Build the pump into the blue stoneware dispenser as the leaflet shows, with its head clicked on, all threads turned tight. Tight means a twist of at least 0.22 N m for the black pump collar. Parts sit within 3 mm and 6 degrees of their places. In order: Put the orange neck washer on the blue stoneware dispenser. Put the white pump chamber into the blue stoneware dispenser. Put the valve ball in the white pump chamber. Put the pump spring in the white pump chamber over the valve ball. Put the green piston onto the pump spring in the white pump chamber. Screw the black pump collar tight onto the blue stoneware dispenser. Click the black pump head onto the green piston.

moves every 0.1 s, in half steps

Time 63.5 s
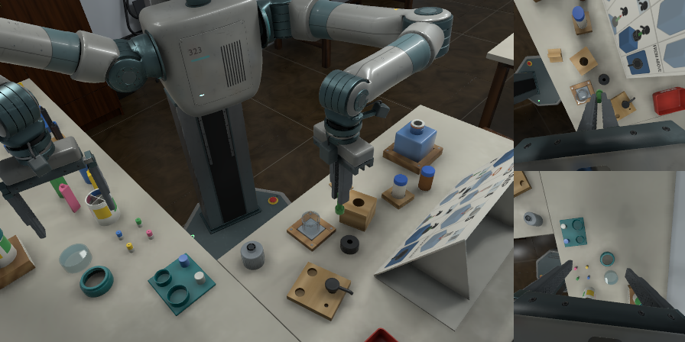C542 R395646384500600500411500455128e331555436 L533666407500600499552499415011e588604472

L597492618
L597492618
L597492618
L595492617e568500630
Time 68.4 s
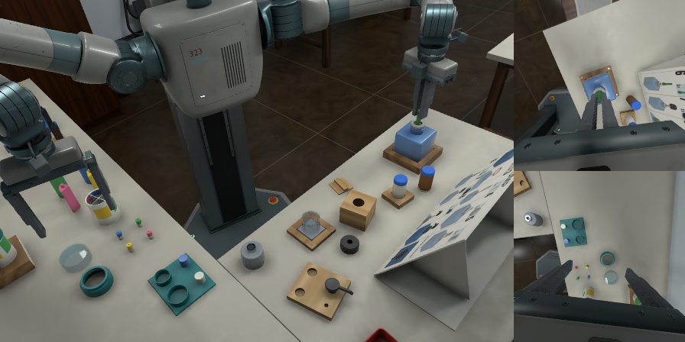C542 R395646384500600500411500455128e331556436 L597671482500600500552500415016e614614565

L498502502
hold
L498498502
L498494502
L500478502
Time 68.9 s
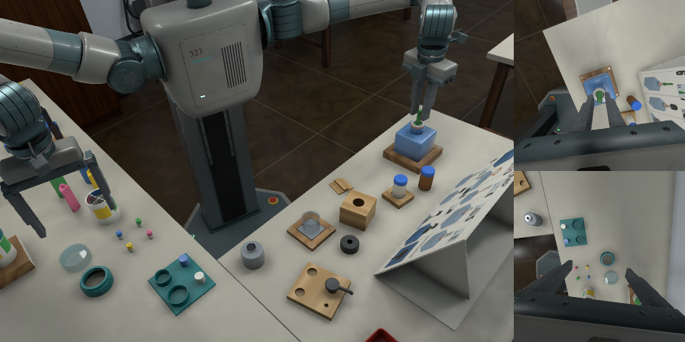C542 R395646384500600500411500455128e331556436 L596671482500600500552500415026e614614565

L498458500
L489438489500498500500
L477428471500496500500
L454440442500492500500e509468417
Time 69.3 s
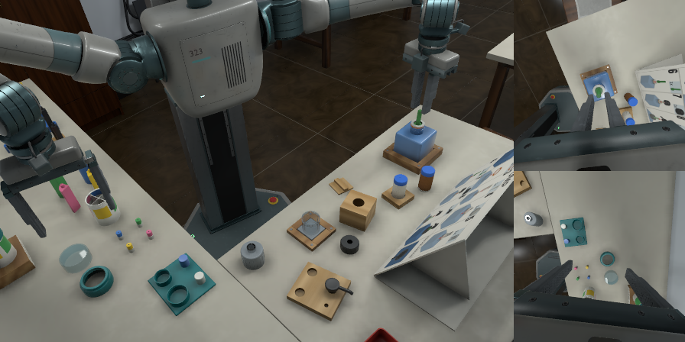C542 R395645384500600500411500455128e331556436 L596665482500600500553500415026e614612562

L433460412500490500536
L418486392500488500500
L411506383500486500500
L409520381500484500500
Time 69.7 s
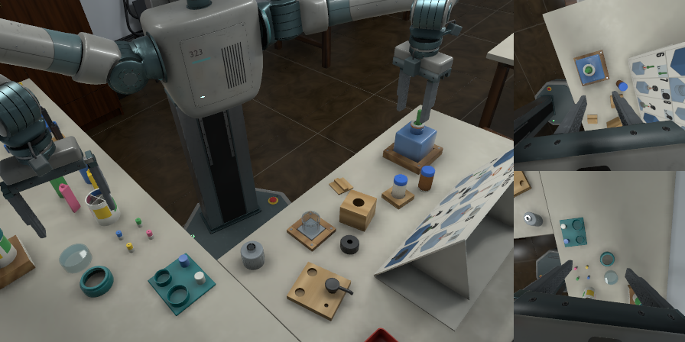C542 R395646384500600500411500455128e331556436 L586659468500600500557500418062e616607543

L409528383498482500500
L409532383498482500500e478496353
L409534383498480500500e470500354
L409534383498480500500e462502355
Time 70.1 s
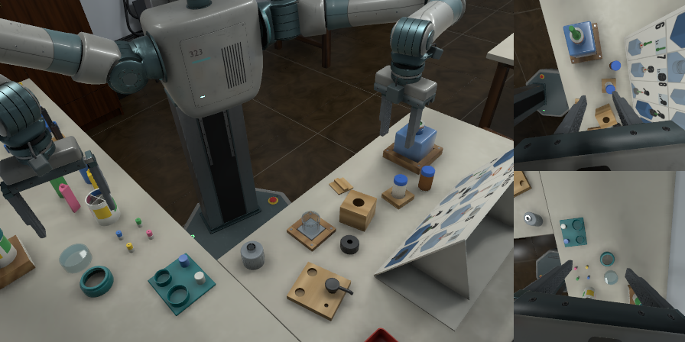C542 R395645384500600500411500455128e331556436 L570664447500600501566500425062e613607519

L409536383498480500500e454510356
L409536383498480502500e446510359
L411536383498482502500e439512364
L413540383498482502500
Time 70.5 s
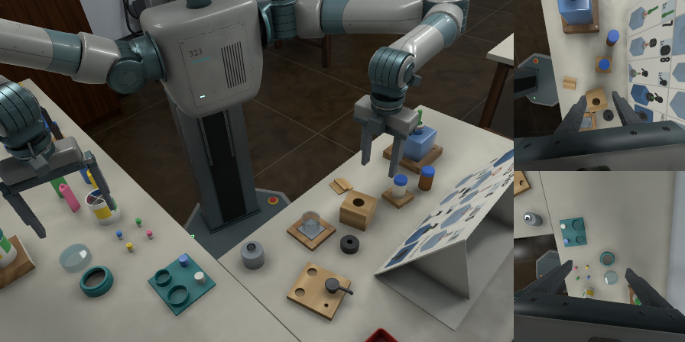C542 R395646384500600500411500455128e331556436 L556670428500600501574500433062e605608497

L414546388498482500500
L418558390498484500500
L423572399498484500500
L437596418498488500500
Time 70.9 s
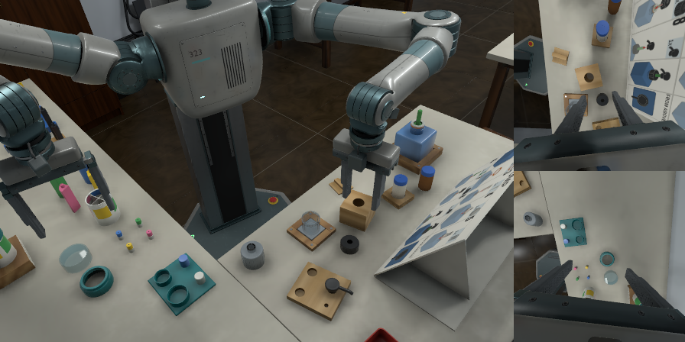C542 R395646384500600500411500455128e331556436 L544677412500600501579501439062e593612478

L455610439498490500500
L474606467
L490586485
L498554498
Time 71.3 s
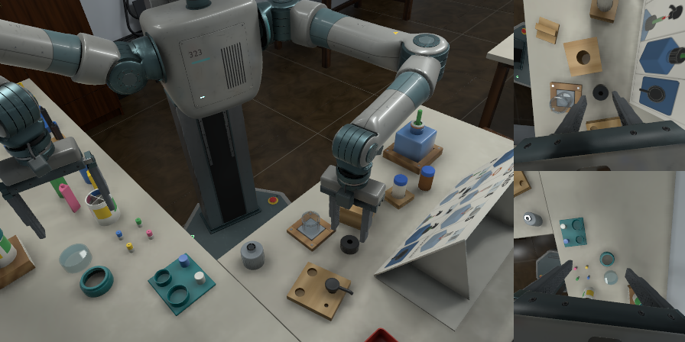C542 R395646384500600500411500455128e331556436 L536695402500600501582501443062e587621470

hold
hold
L502500502498498500500
hold
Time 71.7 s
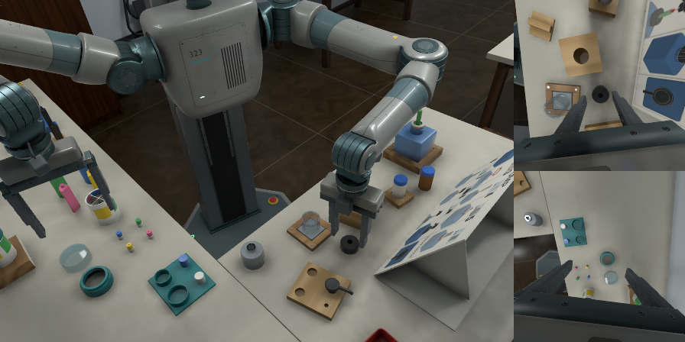C542 R395646384500600500411500455128e331556436 L536699402500600500582500443062e587624470

L502498502
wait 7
L502498502
hold
hold
L504512502
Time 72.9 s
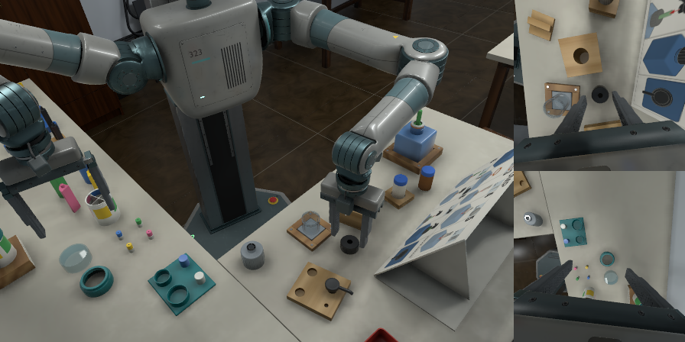C542 R395646384500600500411500455128e331556436 L536699402500600500583500444062e587623470

L506524503
L506536503
L506536503
L504526502
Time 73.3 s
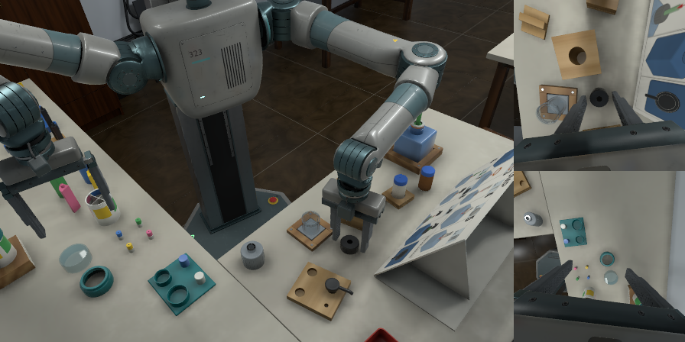C542 R395646384500600500411500455128e331556436 L537704402500600500583500444062e587626471

hold
L500504502
hold
hold
L500498502500500500476
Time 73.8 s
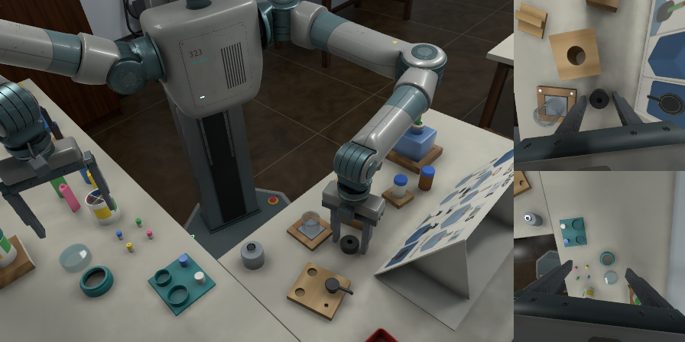C542 R395646384500600500411500455128e331556436 L537705402500600500583500444062e587627471

hold
hold
hold
L502488502
L502470502500496500490
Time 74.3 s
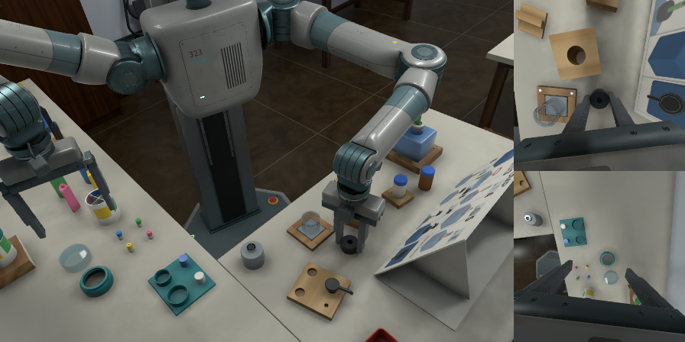C542 R395646384500600500411500455128e331556436 L537705402500600500583500444044e587627470

L504438504500484500500e504462500
L505402509500464500500
L510376517500444500500
L519362528500426500500
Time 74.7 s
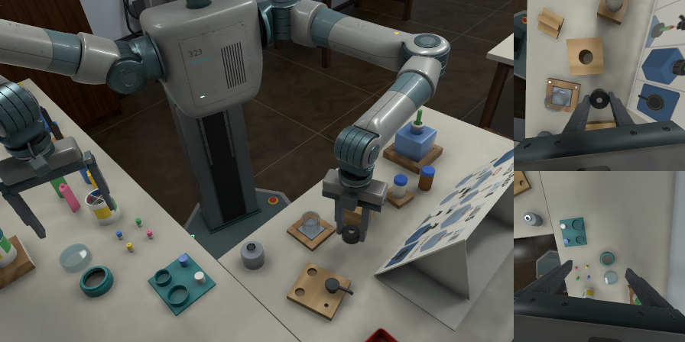C542 R395646384500600500411500455128e331556436 L538693402500600500590500457044e588620471

L529362546500412500500
L543372561500402500500
L557390581500392502500
L570414596502386502500e560446593
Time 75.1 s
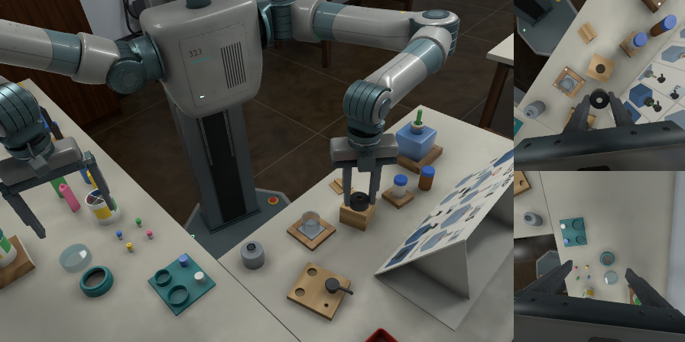C542 R395646384500600500411500455128e331556436 L542675409500600499600500499044e594609479

L578436609502380502500e564460608
L583458616502376500500e563474616
L587474621502372500500e560486624
L589484623502370500500e557492633
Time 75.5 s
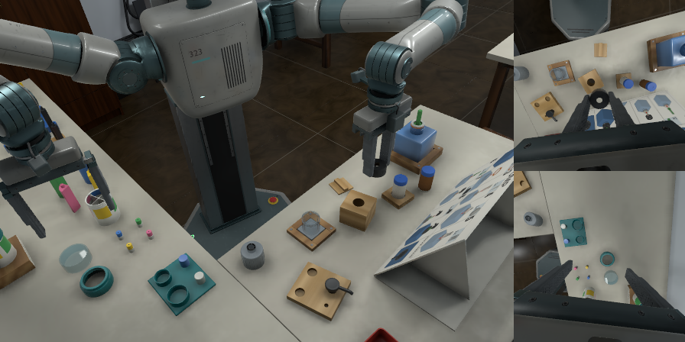C542 R395646384500600500411500455128e331556436 L554665425500600499580501560044e605603498

L591490625502370500500e551494639
L589490625502372500500
L589490625502374500500
L587490625502378500500
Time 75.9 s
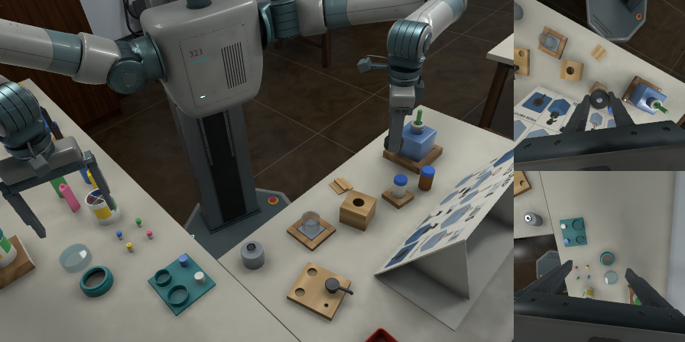C542 R395646384500600500411500455128e331556436 L569663444500600499522501597044e613603521

L587490623502384500500
L589490623500392500500
L589492623500400500500
L587494623502410500500
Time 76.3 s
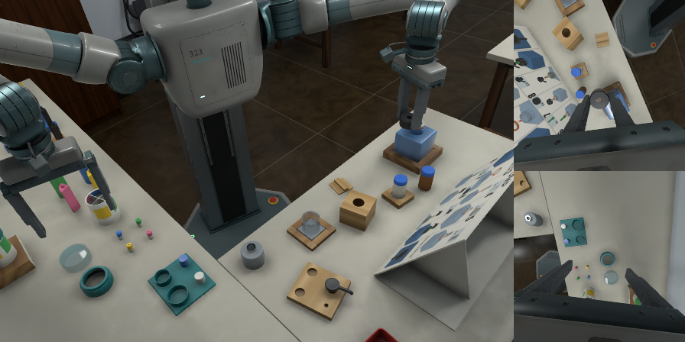C542 R395646384500600500411500455128e331556436 L585661466500600499454501589044e616605545

L578500611502426500500
L560506589502446498500
L542508559502468498500
L520506533502484498500
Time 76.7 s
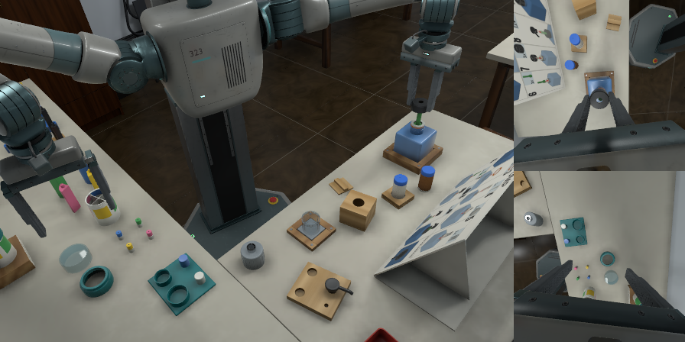C542 R395645384500600500411500455128e331556436 L595662481500600500427500568044e614609563

hold
hold
hold
hold
hold
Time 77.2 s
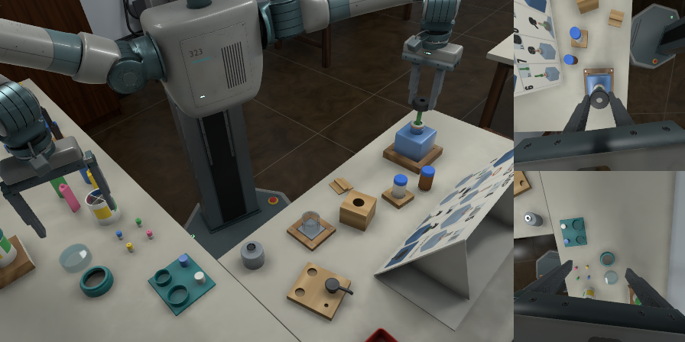C542 R395646384500600500411500455128e331556436 L597662482500600500425500566044e614610564

hold
L498498500
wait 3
L498498502
hold
hold
L498510502
L498522502
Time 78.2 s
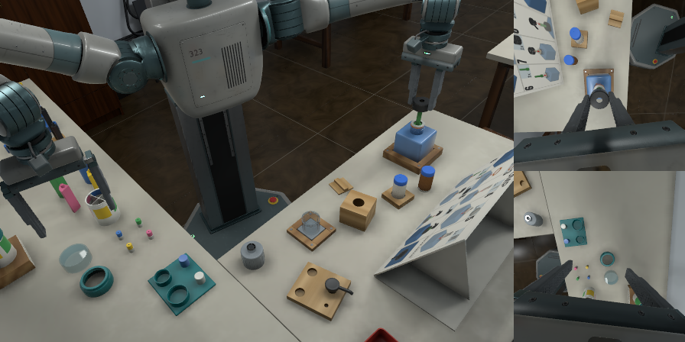C542 R395646384500600500411500455128e331556436 L596663482500600500425500566044e614610564

L498534502
L500540502
L500536500e500502504
L498530502
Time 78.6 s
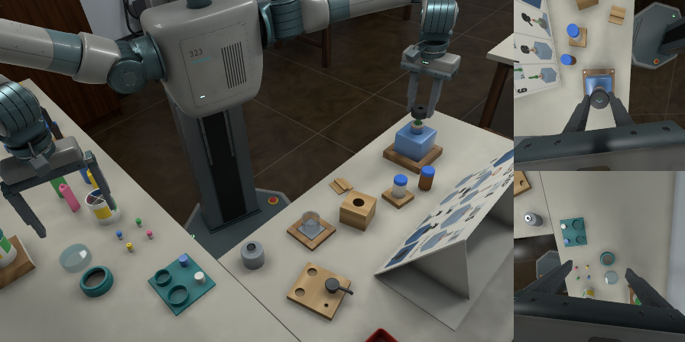C542 R395646384500600500411500455128e331556436 L596669482500600501425500566044e614611564

L498522502
L498516502
L500510502
hold
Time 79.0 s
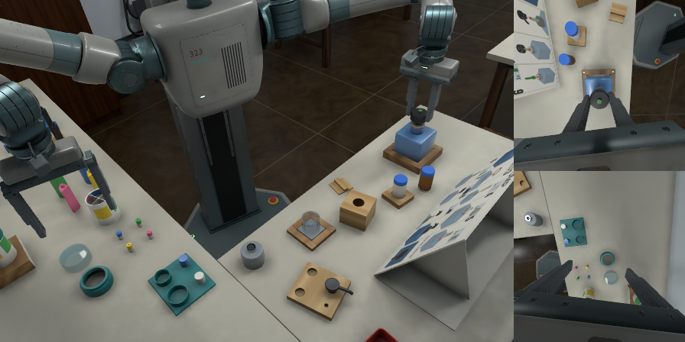C542 R395646384500600500411500455128e331556436 L596672482500600500425500566044e614611565

hold
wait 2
L498508502
L498518502
L500524502
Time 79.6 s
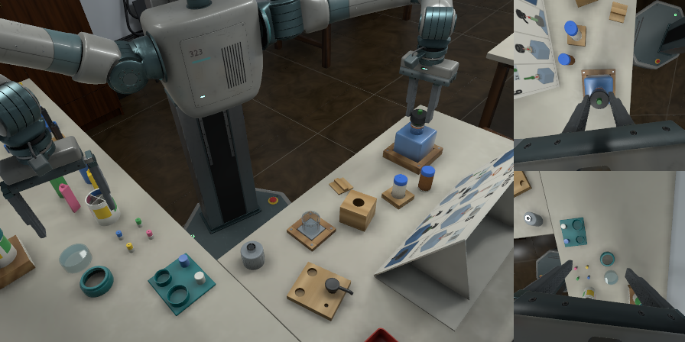C542 R395646384500600500411500455128e331556436 L596673482500600500425500566044e614612565

L500524502
L500522502
L500520502
hold
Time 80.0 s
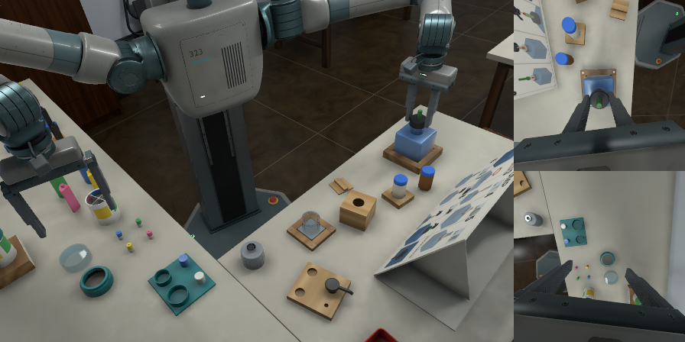C542 R395646384500600500411500455128e331556436 L596677482500600500425500566044e614613565

hold
hold
hold
L498500502498500500500
hold
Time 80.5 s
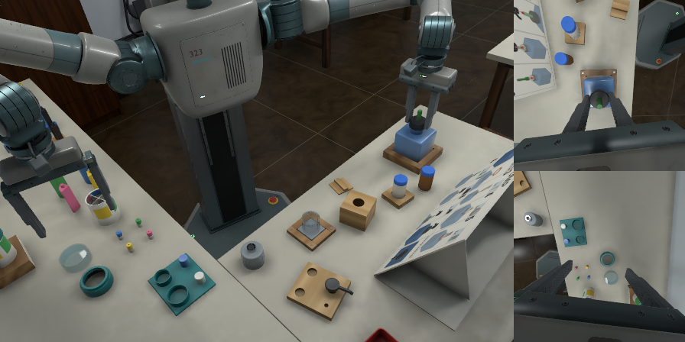C542 R395646384500600500411500455128e331556436 L596678482500600501425500566044e614613565

hold
L500502502498542500500
L500502502498586500500
L500502502498624500500
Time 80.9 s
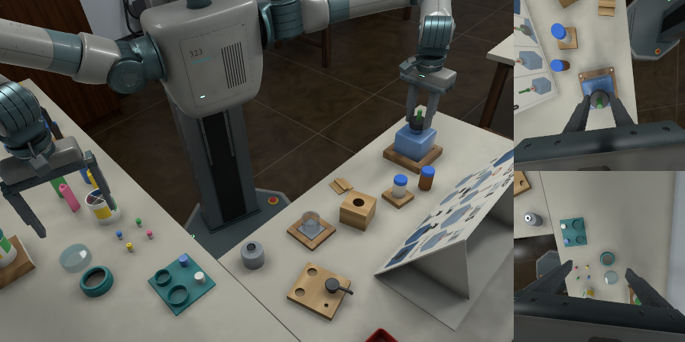C542 R395646384500600500411500455128e331556436 L596678482500600500443500582044e614613565

L498502502498640500500
L498502502498644500500e500500502
L498502502498646500500
L500502502498646500500
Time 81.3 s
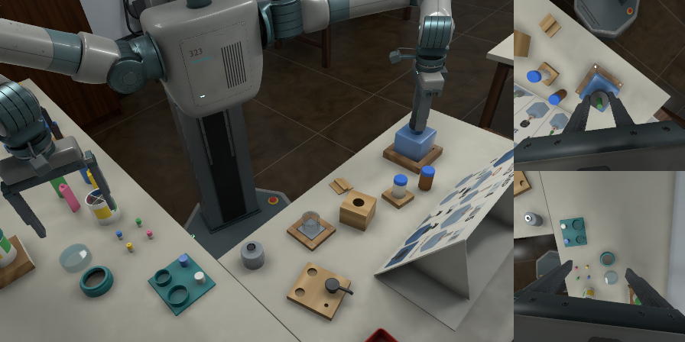C542 R395645384500600500411500455128e331556436 L596678482500600500517500599044e614613565

L500502502498646500500
L500502502500646500500
L500502502500646500500e498496498
L500502502500646500500
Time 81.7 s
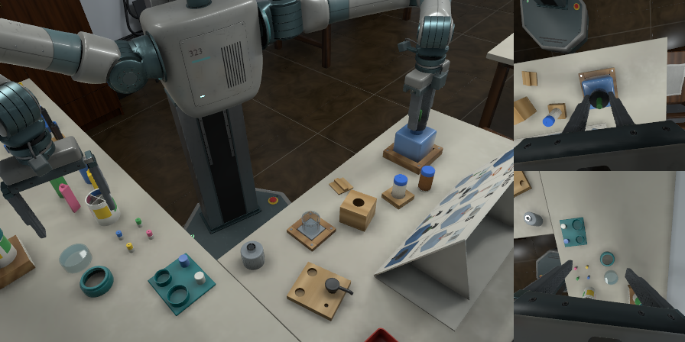C542 R395646384500600500411500455128e331556436 L596678482500600500582500558044e614614565

L500502502500646500500
L500502502500646500500
L500502502500646502500
L500502502500646502500
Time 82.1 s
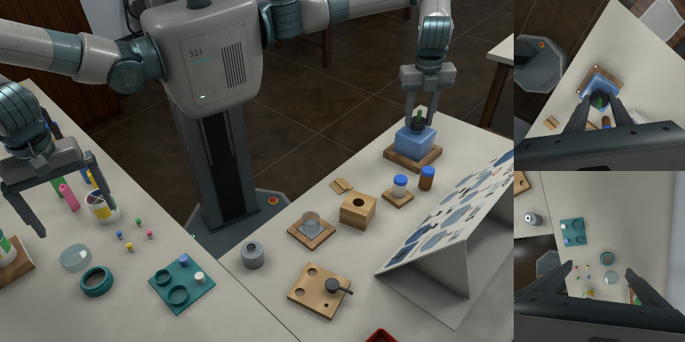C542 R395646384500600500411500455128e331556436 L596678482500600500599500483044e614613565

L498502502500646500500e500498500
L498502502500646500500
L498502502500646500500
L498502502500646500500
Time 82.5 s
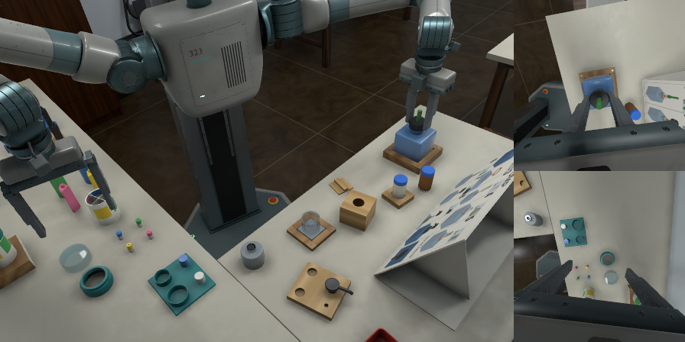C542 R395646384500600500411500455128e331556436 L596678482500600500558499418044e614613565

L498502502500646500500
L498502502502648500500
L498502502502648500500e500498496
L498502502500646500500
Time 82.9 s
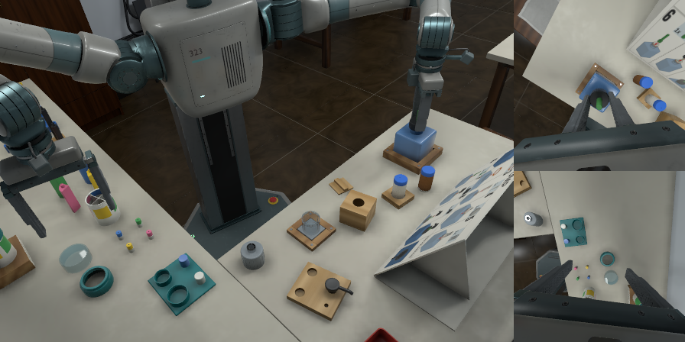C542 R395646384500600500411500455128e331556436 L596679482500600500482500402044e614614565

L498502502500646500500
L500502502500646500500
L500502502500646500500
L500502502500646500500e500498498
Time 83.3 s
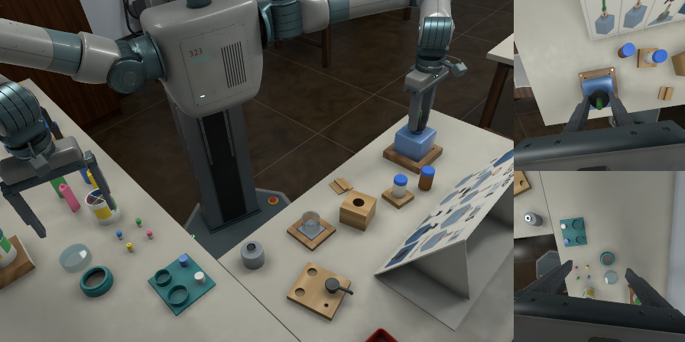C542 R395646384500600500411500455128e331556436 L596679482500600500418500443044e614614565

L500502502500638500500
L500502502500602500500
L500502502500560500500
hold
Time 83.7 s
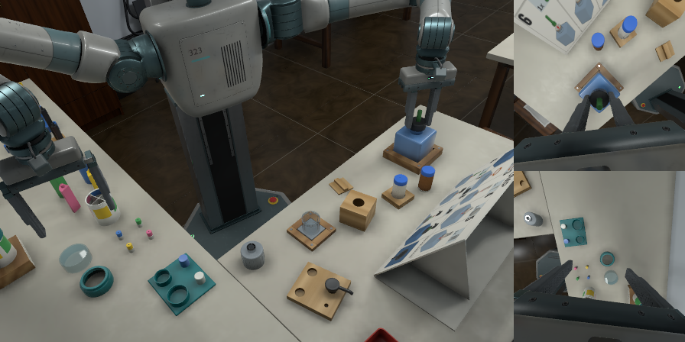C542 R395646384500600500411500455128e331556436 L596679482500600500400500491044e614614565

hold
hold
hold
L500498502
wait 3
L500498502500500500512
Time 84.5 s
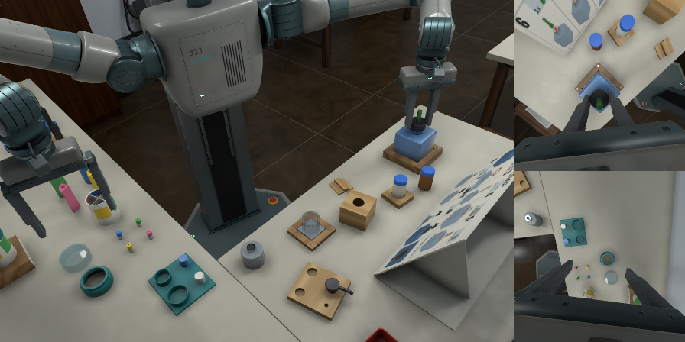C542 R395646384500600500411500455128e331556436 L596679482500600500400500495044e614614565

hold
hold
hold
L498500502500484500500
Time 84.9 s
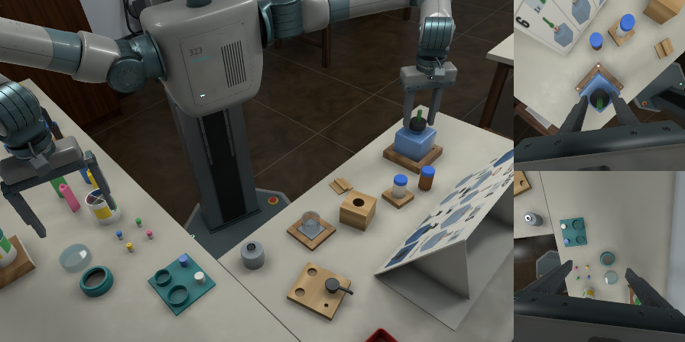C542 R395645384500600500411500455128e331556436 L597679482500600500400500494056e614614565

L498500502500446498500
L498502502500406498500
L498500502500378500500
L498500502500366500500
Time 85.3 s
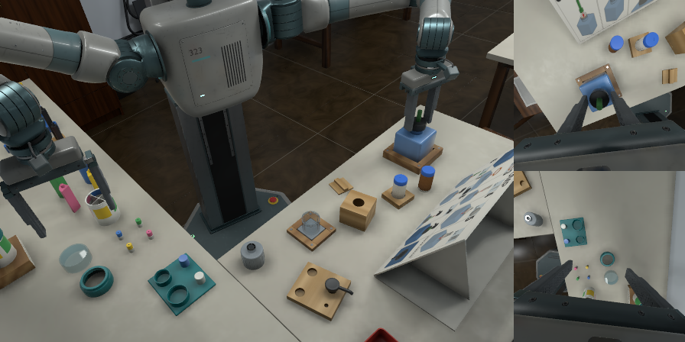C542 R395646384500600500411500455128e331556436 L596679482500600500414500449056e614614565

L500500502500362500500
L500500502500362500500e500496498
L500498502500362500500
L498498502500362500500
